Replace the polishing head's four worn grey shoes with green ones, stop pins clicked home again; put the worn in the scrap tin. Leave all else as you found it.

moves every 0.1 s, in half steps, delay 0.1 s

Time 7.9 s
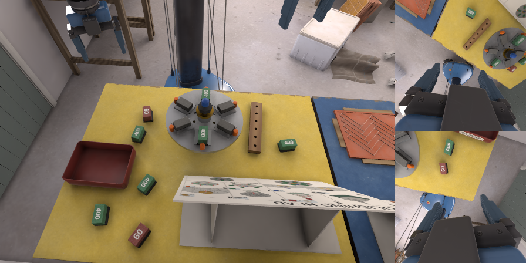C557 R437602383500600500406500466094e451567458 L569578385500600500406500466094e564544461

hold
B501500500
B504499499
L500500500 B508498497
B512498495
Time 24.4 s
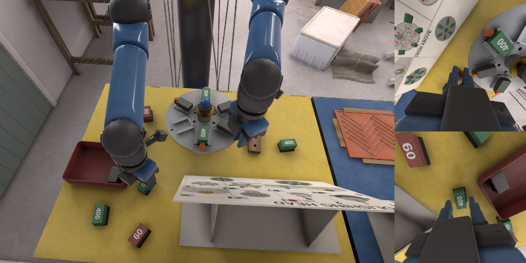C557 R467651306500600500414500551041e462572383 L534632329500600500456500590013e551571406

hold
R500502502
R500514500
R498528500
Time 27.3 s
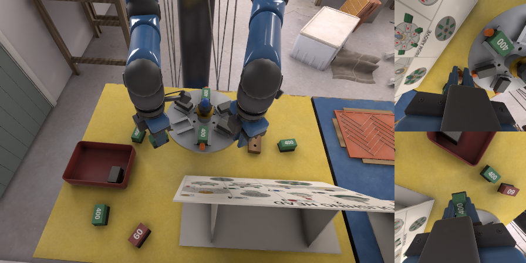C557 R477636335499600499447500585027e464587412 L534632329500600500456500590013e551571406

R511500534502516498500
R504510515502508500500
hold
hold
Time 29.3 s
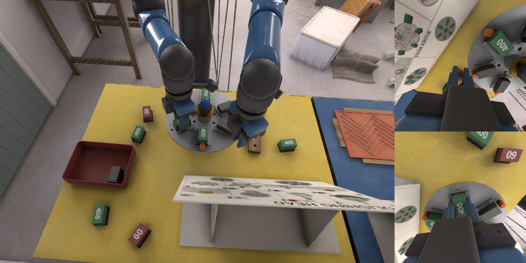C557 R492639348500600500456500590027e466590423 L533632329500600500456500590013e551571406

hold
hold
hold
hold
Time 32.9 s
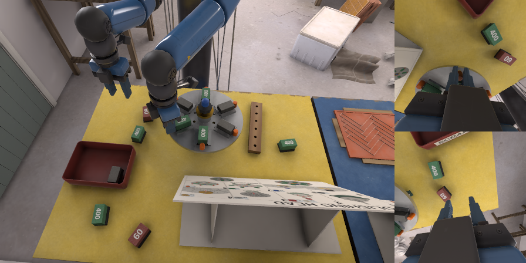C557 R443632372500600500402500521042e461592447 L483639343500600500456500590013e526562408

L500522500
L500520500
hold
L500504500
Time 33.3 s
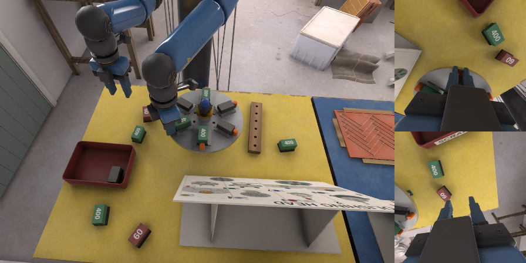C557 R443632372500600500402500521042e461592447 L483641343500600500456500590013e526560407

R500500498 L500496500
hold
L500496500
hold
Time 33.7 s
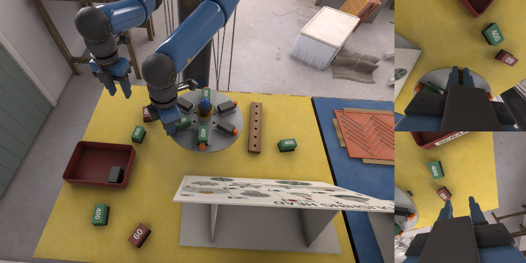C557 R443632372500600500402500521042e461592447 L483641343500600500456500590013e526562407

hold
L500496500500500500514
hold
hold
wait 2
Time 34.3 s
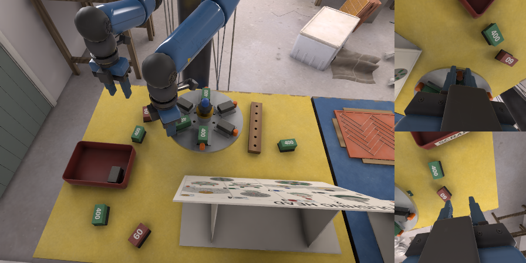C557 R443632372500600500402500521042e461592447 L483640343500600500456500590027e526562407

hold
R500500500500494500500 L500492500
R500500500500482500500 L500478500
R500500500500472500500 L499466504500504500500
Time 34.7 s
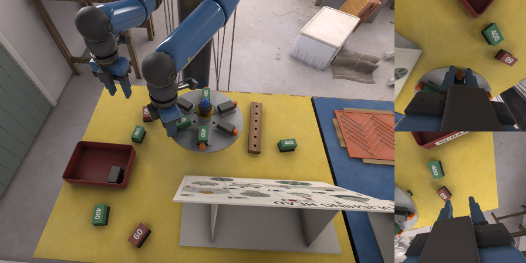C557 R443632372500600500402500519042e461592447 L483640343500600500456500590027e526562408

R500498500500466500500 L500458512500512500500
R500498500500464500500 L501464522500520500500
R500500500500464500500 L504480531500528500500
R500500502500464500500 L503494537500534500500
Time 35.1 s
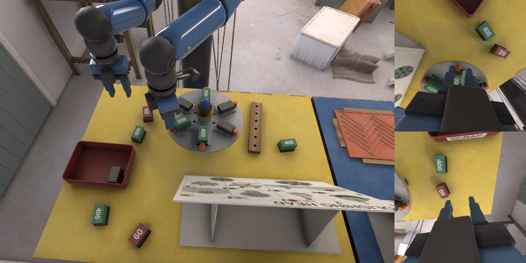C557 R443632372500600500400500495042e461592447 L483631346500600500464500593027e528566411

R500500500500464500500 L503500537500536500500
R500500500500466500500 L503502537500536500500
R500498500500466500500 L501500536500536500500
R500498500500464500500 L501500536502536500500
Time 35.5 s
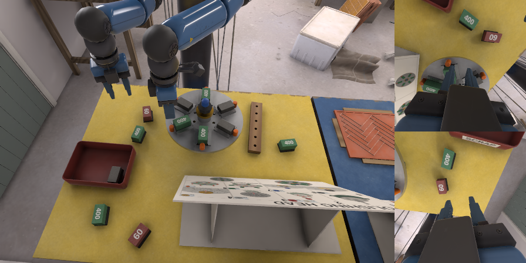C557 R443632372500600500405500468042e461592447 L483631354500600499490501600027e531573419

R500500500500464500500 L503500535502536498500
R502500500500466500500 L503500537500536498500
R502500502500466500500 L503500537500536500500
R500500502500464500500 L503500537500536500500
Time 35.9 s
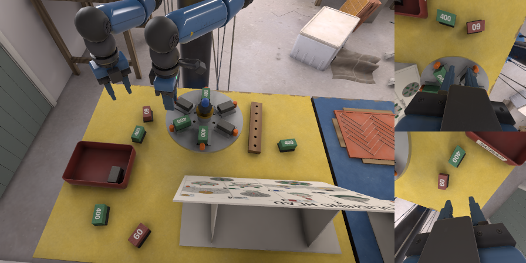C557 R443632372500600500418500443042e461592447 L483631362500600500519500598027e533577424

R500498500500464500500 L503500537500534500500
R500498500500466500500 L501504535500534500500
R500500500500470500500 L501510533500534500500
R500500500500480500500 L502522527500526500500
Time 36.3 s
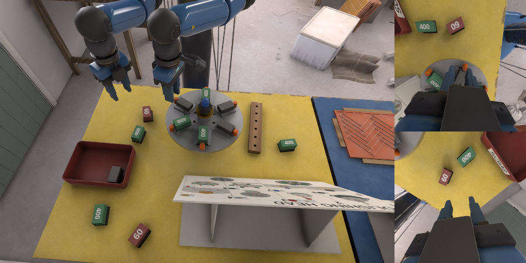C557 R443632372500600500434500425042e461592447 L484631369500600500541500591027e536581430

R500500500500490500500 L502538512502514500500
L504542503
L504532499500500500500
L502518498
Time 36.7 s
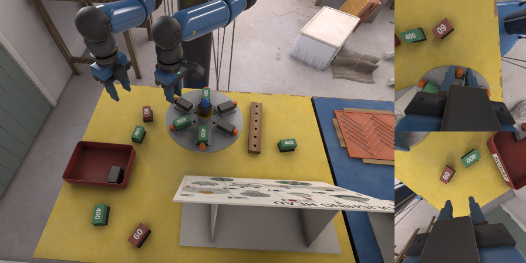C557 R443632372500600500445500417042e461592447 L485638374500600500556500583027e537583433

hold
L500500500
L500500500500500500472
hold
hold
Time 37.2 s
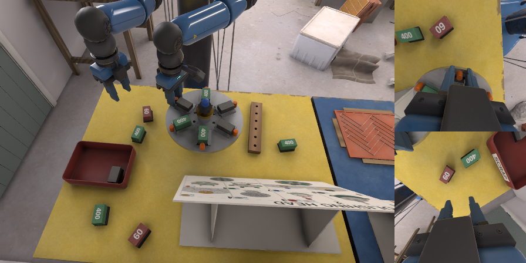C557 R443632372500600500445500417042e461592447 L485641373500600500556500583027e538583433

hold
hold
hold
hold
hold
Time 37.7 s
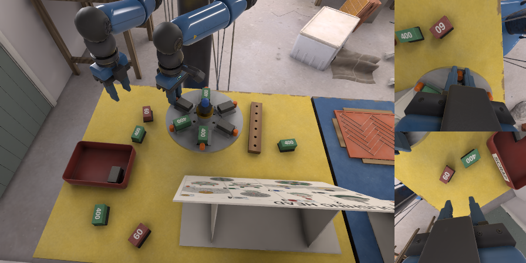C557 R443632372500600500444500417042e461592447 L485641373500600500556500583014e538583433

hold
hold
L500484502
L500468502
L502452502
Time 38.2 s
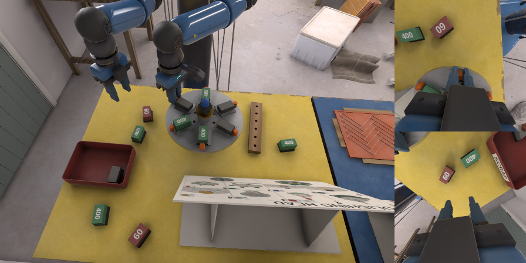C557 R443632372500600500444500417042e461592447 L485640373500600500556500583013e538583433

R504498503 L508450503
R516498500 L531462507500500500500
R535498497 L559476511
R566498493 L585486514
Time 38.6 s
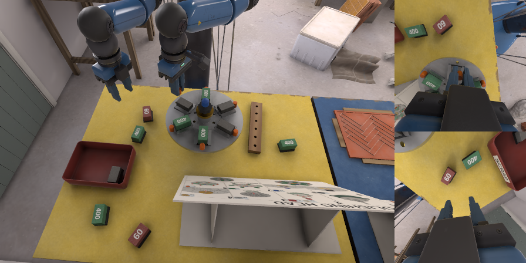C557 R445632372500600500444500417042e461592447 L490629374500600500556500583013e539584434

R594496492 L600490519
R606494491 L604496519
R609494490 L604500519
R609496490 L602508519
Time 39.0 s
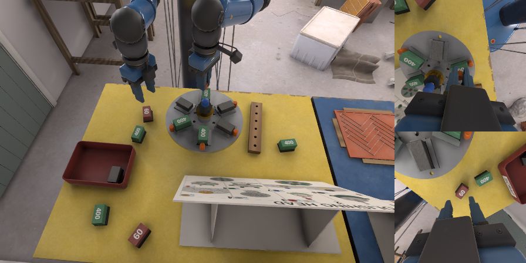C557 R466631370499600500445500417042e459592447 L511628378499600500556501583013e551589443

R607496489 L599514516
R596498490 L587516515
R580504492 L571514512
R553522496 L547510509
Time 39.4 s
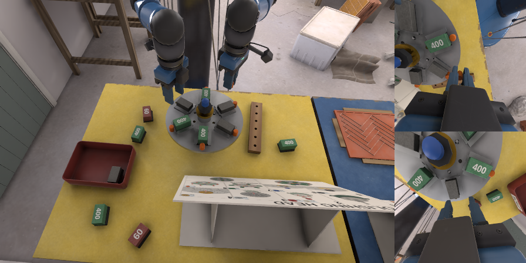C557 R488631368499600500445500417042e460592440 L532630382499600500556500583013e560592453

R527538498 L527506506
R508538499 L512504504
R500528500
R498514500
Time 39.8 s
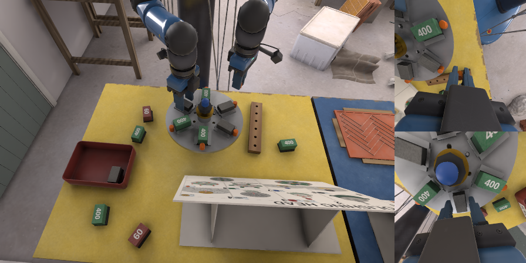C557 R494638367500600500445500417042e461592439 L537632383500600500556500583013e562592457

hold
hold
R502498500500500500460
hold
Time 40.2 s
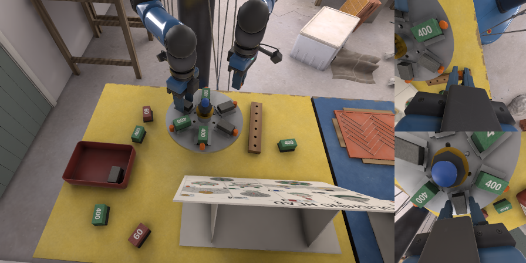C557 R494639367500600500444500417042e460592439 L537632383500600500556500583013e562592457

hold
hold
hold
hold
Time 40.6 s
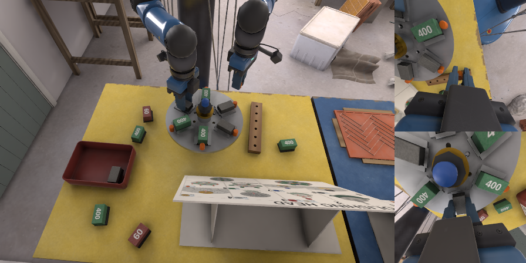C557 R494639367500600500444500417027e460592439 L537632383500600500556500583013e562592457

hold
hold
R487500508
R473500518
R457500530
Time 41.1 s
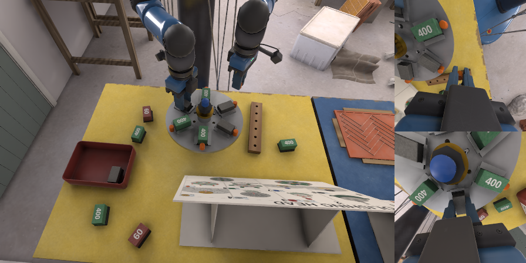C557 R492639369500600500444500417026e460592440 L537632383500600500556500583013e562592456

R448498537
R457490530
R471482516500502502500
R477478495500508502500
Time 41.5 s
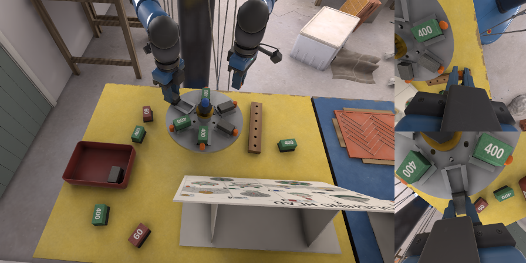C557 R482637375500600500444500417026e457592449 L537632383500600500556500583013e562592456

R475478474500516500500
R468488459500526500500
R461500448500534500500
R458508443500536500500
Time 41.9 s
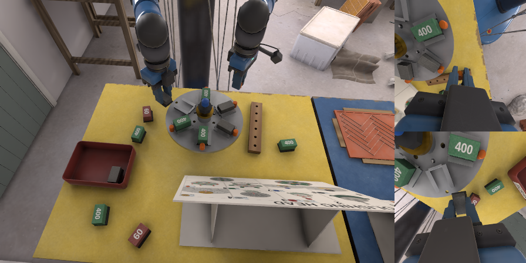C557 R476634368500600500432500427026e458592446 L537632383500600500556500583013e562592457

R456510443500534502500
R456510445500534502500
R456510443498536502500
R456510443498536502500
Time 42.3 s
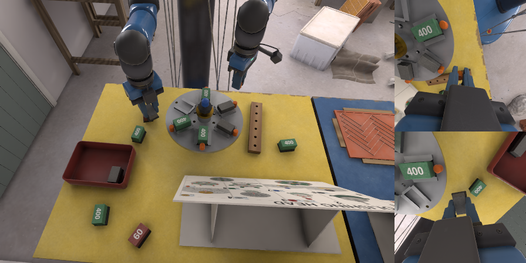C557 R466636356500600500415500448026e460592435 L537632383500600500556500583013e562592457

R458512443500534500500
R458512443500534500500
R456510445500536500500
R456510445498536500500
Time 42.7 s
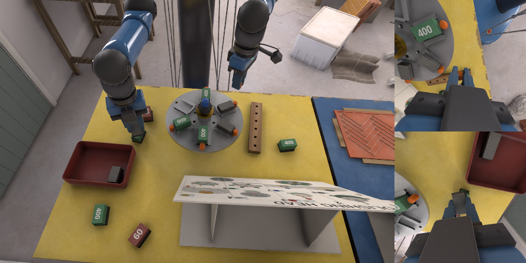C557 R457639344500600500405500470026e459591423 L537632383500600500556500583013e562592457

R457510445498534502500
R459510448500532502500
R465510452500530500500
R475506466500522500500
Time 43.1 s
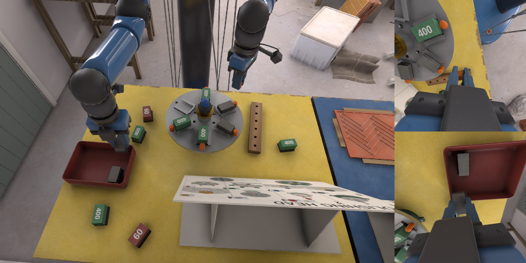C557 R447642331500600500400500499026e456587411 L537632383500600500556500583013e562592457

R483502479498512502500
R491500493498506502500
hold
R502498500
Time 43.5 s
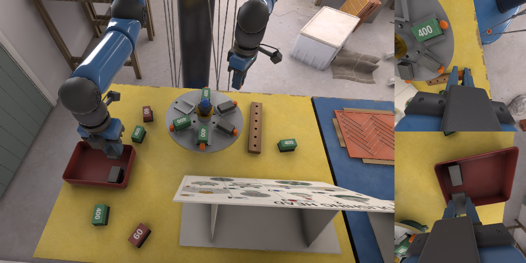C557 R443643327500600500400500508026e454585406 L537632383500600500556500583013e562592456

hold
hold
hold
R500514500
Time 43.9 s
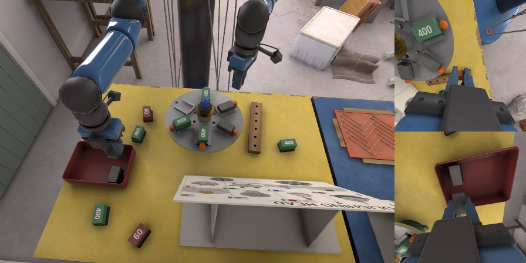C557 R444643327500600500400500508026e454585406 L537632383500600500556500583013e562592457

R500530500
R500546502
R500554500
R500544500
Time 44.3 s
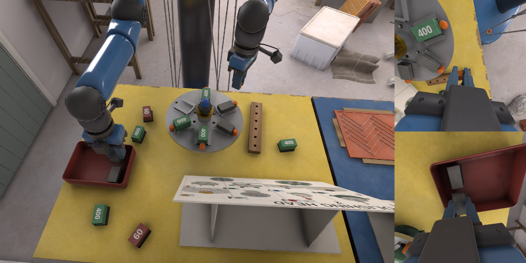C557 R444649327500600500400500508026e454585406 L537632383500600500556500583013e562592456

R500528500500500500510
R500512502
hold
hold
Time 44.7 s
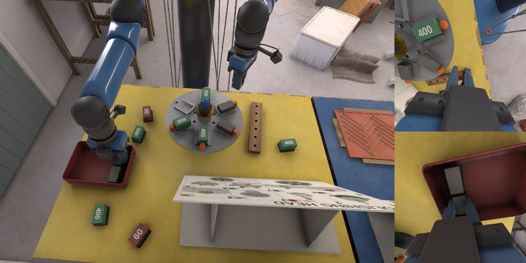C557 R444657326500600500400500508028e454585405 L537632383500600500556500583013e562592457

hold
hold
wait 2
R500482500
R502464502
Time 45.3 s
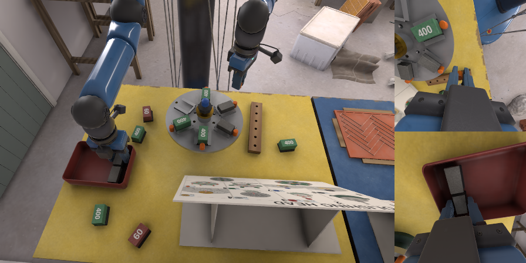C557 R444656327500600500400500508036e454585405 L537632383500600500556500583013e562592457

R506456511500502500500
R512456526500504500505
R524472554500510500500
R537494578500514500500
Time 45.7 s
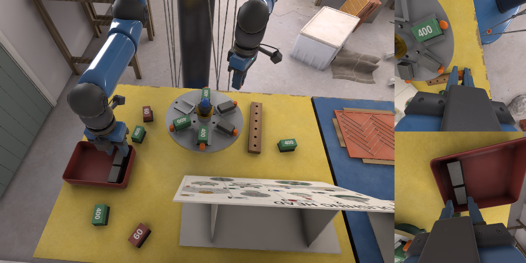C557 R445647329500600500400500510036e455586409 L537632383500600500556500583013e562592456

R538510582500514500500
R534518572500512498500
R523520548502508498500
R511518524502504500500
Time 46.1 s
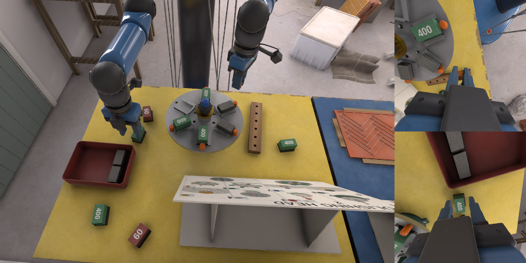C557 R453648346500600499402500520041e458591426 L537632383500600500556500583013e562592456

R503510508500502500500 L500500498
hold
hold
R502500502
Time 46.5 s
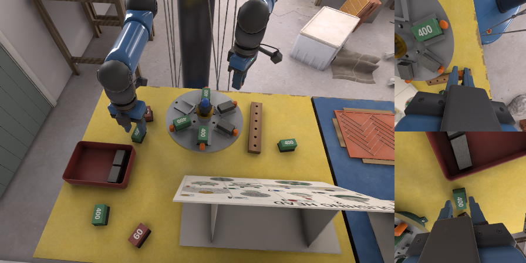C557 R454651349500600500402500522041e459592429 L537632383500600500556500583013e562592456

R502502502
R500516500
R500528500
R500528500
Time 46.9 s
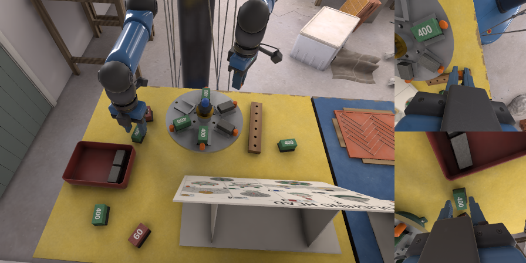C557 R454652349500600500402500522041e459592429 L537632383500600500556500583013e562592456

R500524500
R500514500
hold
hold
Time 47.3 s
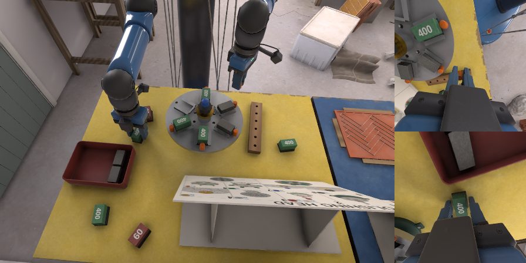C557 R454658349500600500402500522041e459592429 L537632383500600500556500583013e562592456

R500500500500500500460
hold
hold
hold
R500498502
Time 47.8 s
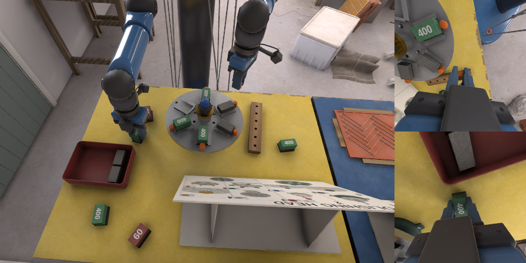C557 R454658349500600500402500522027e459592429 L537632383500600500556500583013e562592456

hold
hold
hold
R500484500
R502466500
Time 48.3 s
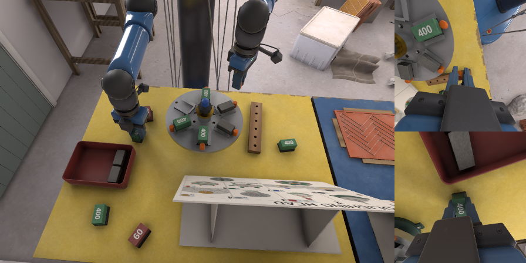C557 R454658349500600500402500522027e459592429 L537632383500600500556500583013e562592456

R505450505500494500500
R511444510500486500500
R520454517500476500500
R527468524502468500500
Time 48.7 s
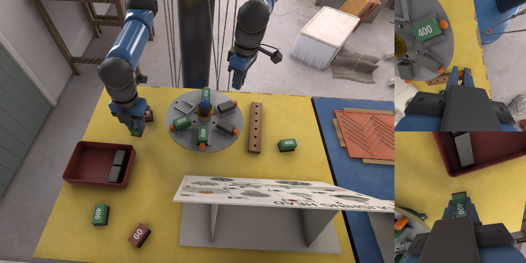C557 R456648351500600499401500517027e459592431 L537632383500600500556500583013e562592456

R528474528502464500500
R528478528500464500500
R528480526500464500500
R528480526500464498500
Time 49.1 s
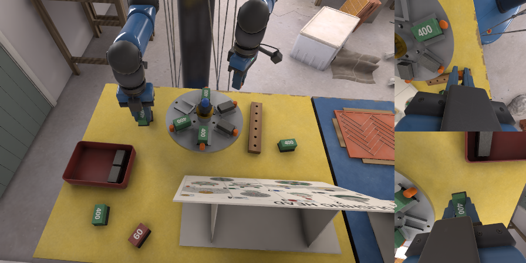C557 R462641356499600500400499490027e459592436 L537632383500600500556500583013e562592456

R528478526500464498500
R528480528500464500500
R528484528500464500500
R528488528502464500500
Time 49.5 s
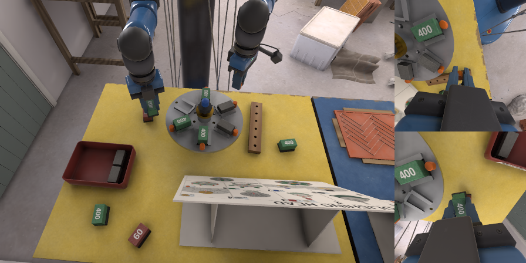C557 R468637362500600499407500463027e459592441 L537632383500600500556500583013e562592456

R528490526502464500500
R528492526500466500500
R528494526500464498500
R528494526500464498500
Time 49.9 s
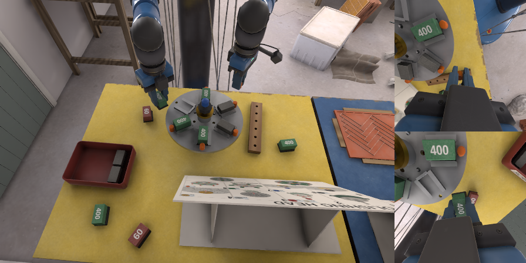C557 R474635369499600500421499439027e458592445 L537632383500600500556500583013e562592456

R526498528500466500500
R525502526500468500500
R518508517500478500500
R509514507500490500500
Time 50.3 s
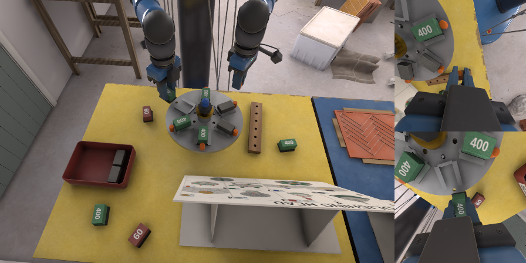C557 R480634375500600500440499420027e457592449 L537632383500600500556500583013e562592456

R502510502
R500502500
hold
hold
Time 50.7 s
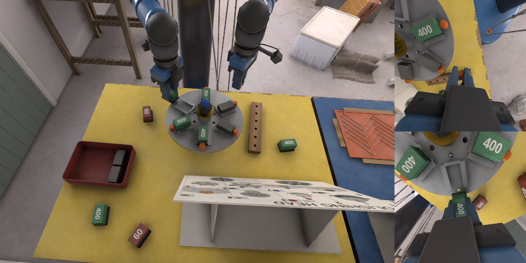C557 R482637375500600500444500417027e456592450 L537632383500600500556500583013e562592456

R505508497
R511516494
R520510487
R529502480
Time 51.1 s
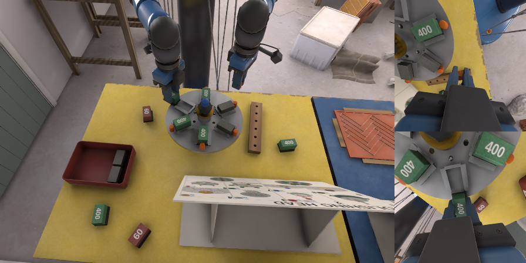C557 R483639374500600500444499417027e456592449 L537632383500600500556500583013e562592456

R540500474
R547500468
R538500473
R525500483
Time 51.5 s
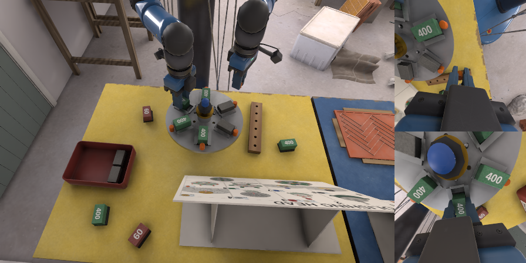C557 R491639369499600500444499417027e459592441 L537632383500600500556500583013e562592456

R509500493
hold
hold
hold
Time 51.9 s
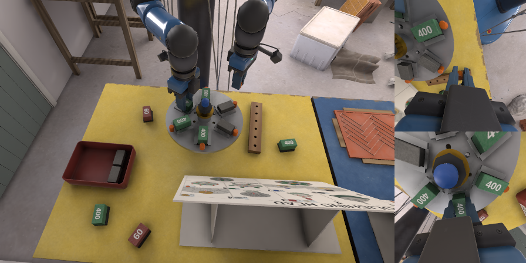C557 R494639367500600500444500417027e461592438 L537632383500600500556500583013e562592456

hold
R500500498500500500515
hold
hold
